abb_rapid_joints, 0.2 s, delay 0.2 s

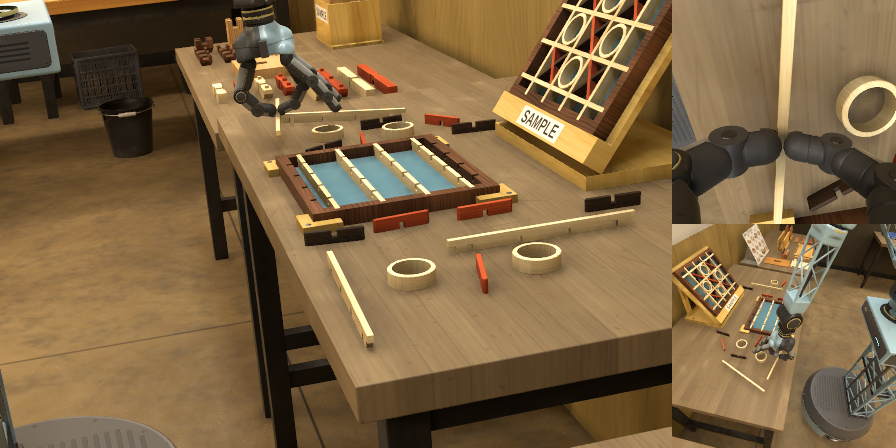R joints -17 40 -1 127 -13 9 43, 565 139 62, 9 -2 -100, 97 -24 9, 1, tips 0 -14 158, 30 115 165, 0 10 160, -30 109 169. Torso joints 624. Camera 142 -1736 508, 25 91 -34, 95 -30 -9
MoveAbsJ [-17.5,40.3,-0.9,126.7,-12.7,8.7,43.2], vmax, fine, tool0;
g_MoveTo 0.7;
Set_thumb [0.0,-14.1,158.1];
Set_index [30.3,114.9,165.1];
Set_middle [0.0,10.0,160.2];
Set_ring [-30.3,109.5,168.6];
Set_torso [624.0];

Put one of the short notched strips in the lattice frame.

MoveAbsJ [-12.0,39.7,-3.9,124.5,-3.8,12.6,51.0], vmax, fine, tool0;
g_MoveTo 0.0;
Set_thumb [0.0,-10.9,156.4];
Set_index [30.3,107.9,169.3];
Set_middle [0.0,6.6,157.9];
Set_ring [-30.3,108.4,169.3];
